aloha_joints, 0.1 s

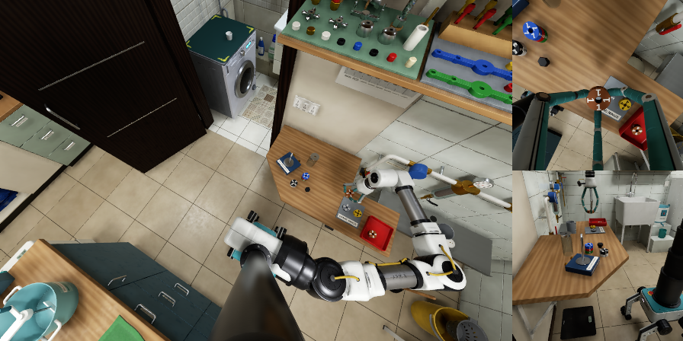R joints 78 64 -91 93 -96 79 -61, 505 -339 960, 0 0 -100, 0 -100 0, 39, tips 0 -24 198, 24 14 199, -22 13 199. Torso joints 477. Base. Camera 27 17 1977, 32 18 -93, 48 -88 -1
[1.368, 1.119, -1.586, 1.616, -1.674, 1.370, -1.065, 0.22, 0.000, -0.024, 0.198, 0.024, 0.014, 0.199, -0.022, 0.013, 0.199, 0.477, 0.000, 0.000, 0.000]

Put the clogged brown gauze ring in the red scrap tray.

[1.322, 1.233, -1.580, 1.566, -1.661, 1.319, -1.123, 0.14, 0.000, 0.002, 0.190, -0.013, -0.008, 0.182, 0.015, -0.006, 0.183, 0.477, 0.000, 0.000, 0.000]
